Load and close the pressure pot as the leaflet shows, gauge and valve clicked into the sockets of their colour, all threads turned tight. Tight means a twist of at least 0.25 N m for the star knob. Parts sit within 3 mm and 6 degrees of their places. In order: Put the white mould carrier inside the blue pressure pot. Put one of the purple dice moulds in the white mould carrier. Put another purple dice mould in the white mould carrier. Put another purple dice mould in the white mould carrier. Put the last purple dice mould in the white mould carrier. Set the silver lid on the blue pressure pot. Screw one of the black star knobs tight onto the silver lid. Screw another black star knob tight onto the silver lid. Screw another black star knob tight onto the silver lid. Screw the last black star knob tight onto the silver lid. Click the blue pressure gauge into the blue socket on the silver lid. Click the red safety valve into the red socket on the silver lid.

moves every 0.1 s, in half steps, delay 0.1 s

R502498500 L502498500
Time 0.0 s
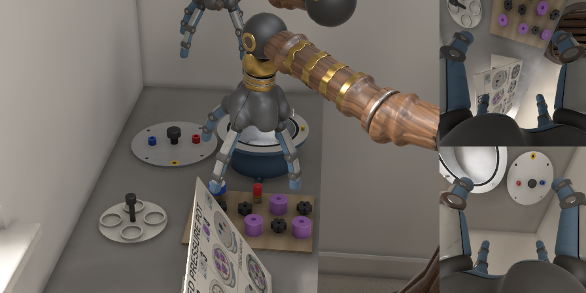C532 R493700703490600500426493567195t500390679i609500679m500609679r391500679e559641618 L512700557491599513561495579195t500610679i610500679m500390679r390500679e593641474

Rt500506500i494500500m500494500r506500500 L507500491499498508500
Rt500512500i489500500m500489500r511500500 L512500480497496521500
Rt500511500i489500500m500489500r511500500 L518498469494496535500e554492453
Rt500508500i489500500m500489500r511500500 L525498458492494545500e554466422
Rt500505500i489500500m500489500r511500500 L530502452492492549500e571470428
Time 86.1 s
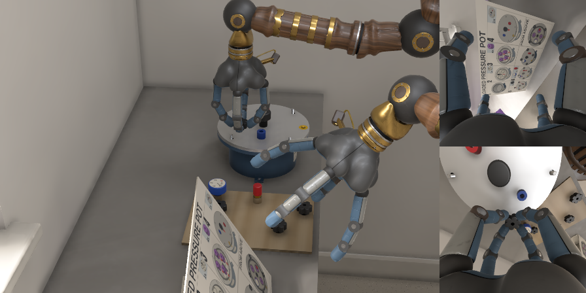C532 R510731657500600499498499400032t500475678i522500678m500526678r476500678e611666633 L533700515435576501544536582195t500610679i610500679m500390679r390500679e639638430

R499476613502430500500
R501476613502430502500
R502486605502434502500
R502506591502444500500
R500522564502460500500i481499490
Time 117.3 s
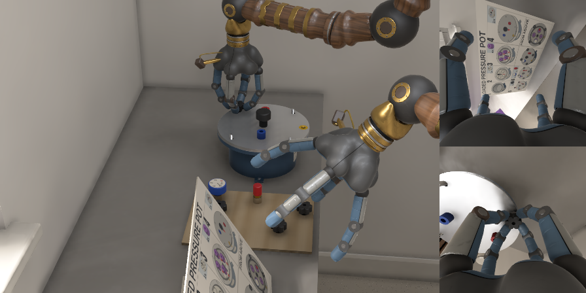C532 R509740690500600500537500593027t500477678i527498679m505524678r478502678e597661634 L533700515435576501544536582195t500610679i610500679m500390679r390500679e639638430

hold
hold
hold
R502498500500514500500t501525484i459502473m490463474r534498477
R502498500500528500500
R500498500500540500500t501526484m489463474r534497477
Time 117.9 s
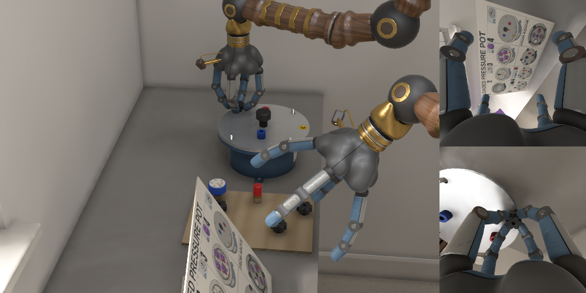C532 R509740690500600500536500593027t500477678i527498679m504524678r478501678e598662634 L533700515435576501544536582195t500610679i610500679m500390679r390500679e639638430

R500498500500548498500t501526484r534496477
R500498500500552500500t501526484i459503473m488463474
R500498500500552500500t502526484
R500498500500540500500t502526484i459504473m487463474r533495478
R502498500500484500500t502526484i459505473m485463474r533494478
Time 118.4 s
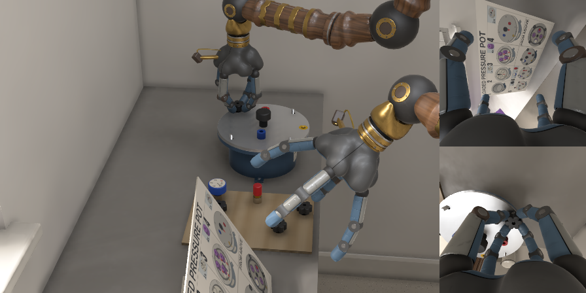C532 R509740689500600500570500572028t500476678i527497679m506524678r478502678e597661633 L533700515435576501544536582195t500610679i610500679m500390679r390500679e639638430

Rt502526483i459506472m484462473r533492478
Rt502525484
Rt502526484i459503472
Rt502526484
Rt501515492i475502487m493477487r520497489
Rt500501499i497500499m499498499r502500499
Rt500499500i501500500m500501500r499500500
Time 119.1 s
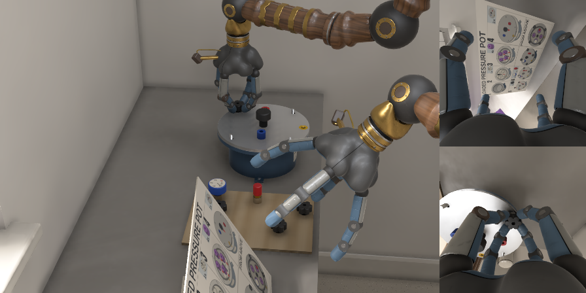C532 R509740689500600500564500577028t500476678i527499679m503524678r477501678e597661633 L533700515435576501544536582195t500610679i610500679m500390679r390500679e639638430

Rt500499500i501500500m500501500r499500500
Rt500498499i501500499m499501499r499499499
Rt500498499i501500499m499502499r498499499
Rt500494500i504501499m497505500r494499500
Rt500496501m496506500
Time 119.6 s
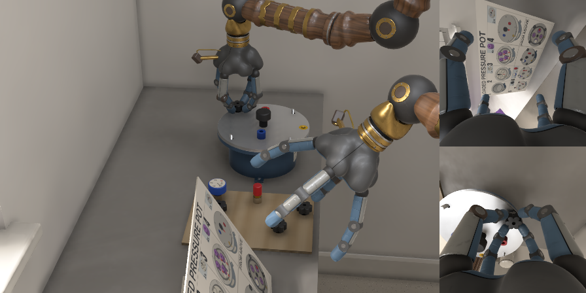C532 R509740689500600500564500576037t500472678i531499679m503529678r473500678e597661633 L533700515435576501544536582195t500610679i610500679m500390679r390500679e639638430

Rt500497501i502501500m497504501
Rm498501500
R502488500i499500500r499500500
R502468500
R505448489500490502500
